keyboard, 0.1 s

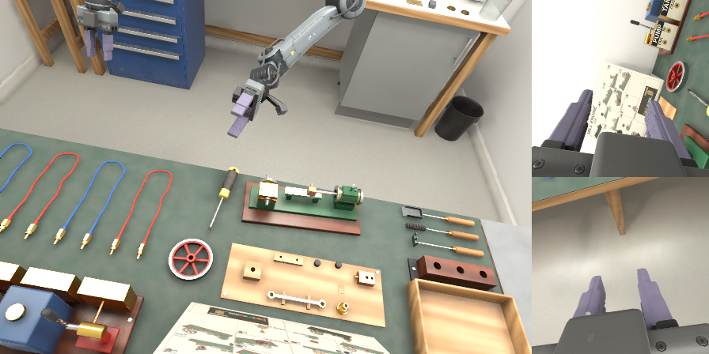R -422 602 873, -7 91 -41, -98 0 18, 40. L -2 565 597, -35 0 -94, -8 100 3, 64. Base. Camera 768, 10 79 60, 99 -13 0

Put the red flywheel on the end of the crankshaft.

B 8 0 0.3
